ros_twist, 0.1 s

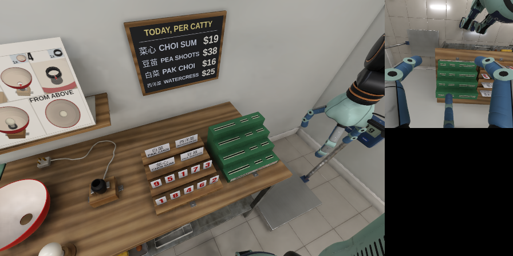R 286 -240 1143, 0 -1 -100, 26 96 -1, 113, tips 0 -66 147, 55 32 147, -55 32 147. Base. Head -10 48. Camera 49 196 1535, 66 -12 -74, -18 -98 0

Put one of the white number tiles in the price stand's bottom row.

twist: {linear: {x: 0.037, y: 0.229, z: -0.055}, angular: {x: 0.01, y: 0.00, z: -0.61}}
gripper: {position: 0.096}
thumb: {thumb_x: 0.000, thumb_y: 0.028, thumb_z: 0.000}
index: {index_x: -0.028, index_y: -0.020, index_z: -0.001}
middle: {middle_x: 0.028, middle_y: -0.020, middle_z: -0.001}
cmd_vel: {linear: {x: 0.000, y: 0.000}, angular: {z: 0.00}}
head: {pan: 0.00, tilt: 0.00}
